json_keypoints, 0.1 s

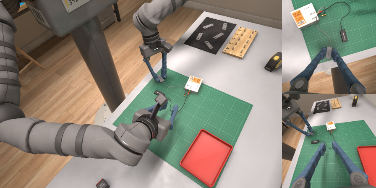R 539 -76 74, -13 81 -57, 99 16 0, 24. L 393 56 17, 29 -11 -95, -34 -94 0, 18. Camera 718 -331 594, -46 37 -81, 74 66 -12
{"right": {"points": [555.1, -173.2, 142.1, 517.6, -79.5, 73.7, 561.0, -72.5, 73.6]}, "left": {"points": [358.8, 69.1, 130.8, 386.7, 38.3, 16.6, 399.8, 74.2, 16.6]}}

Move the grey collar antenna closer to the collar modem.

{"right": {"points": [555.3, -173.3, 142.0, 517.8, -79.6, 73.6, 561.2, -72.6, 73.5]}, "left": {"points": [361.0, 67.6, 135.9, 392.2, 45.5, 21.7, 398.9, 64.7, 21.6]}}
